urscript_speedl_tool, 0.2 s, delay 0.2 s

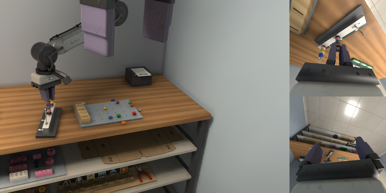R -11 82 342, 0 100 0, -62 0 -78, 94. L -336 494 963, 0 100 0, -60 0 -80, 13. Base. Camera 610, 3 43 90, 100 -8 0

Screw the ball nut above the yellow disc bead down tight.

speedl(in_tool([0.000, 0.000, 0.000, 0.00, 0.00, 0.00]), a=5) # right
rq_move(0) # right
speedl(in_tool([-0.001, -0.002, 0.000, 0.02, 0.01, 2.05]), a=5) # left
rq_move(255) # left
set_base([0.000, 0.000, 0.00])
